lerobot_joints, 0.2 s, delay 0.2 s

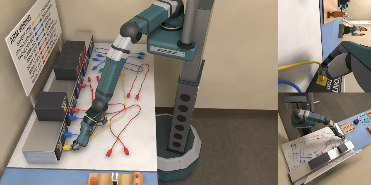R joints -71 86 61 -23 -59, 321 696 837, 65 30 -70, -41 91 1, 0, tips 15 38 124, 16 53 126, 6 43 66. Torso joints 798. Base. Camera -195 1273 1814, 24 -71 -66, -94 -33 1
{"j1.pos": -71.0, "j2.pos": 85.7, "j3.pos": 61.2, "j4.pos": -23.1, "j5.pos": -59.0, "grip.pos": 0, "thumb_x.pos": 15.4, "thumb_y.pos": 37.9, "thumb_z.pos": 124.1, "index_x.pos": 16.4, "index_y.pos": 52.8, "index_z.pos": 125.7, "middle_x.pos": 6.3, "middle_y.pos": 43.4, "middle_z.pos": 65.7, "t1.pos": 797.5, "forward.pos": 0.0, "left.pos": 0.0, "turn_left.pos": 0.0}

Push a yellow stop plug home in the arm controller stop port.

{"j1.pos": -69.8, "j2.pos": 86.6, "j3.pos": 58.6, "j4.pos": -21.9, "j5.pos": -59.7, "grip.pos": 1, "thumb_x.pos": 18.6, "thumb_y.pos": 64.9, "thumb_z.pos": 111.0, "index_x.pos": 22.4, "index_y.pos": 23.8, "index_z.pos": 110.7, "middle_x.pos": 6.3, "middle_y.pos": 44.4, "middle_z.pos": 63.2, "t1.pos": 797.5, "forward.pos": -0.1, "left.pos": 0.0, "turn_left.pos": 0.1}
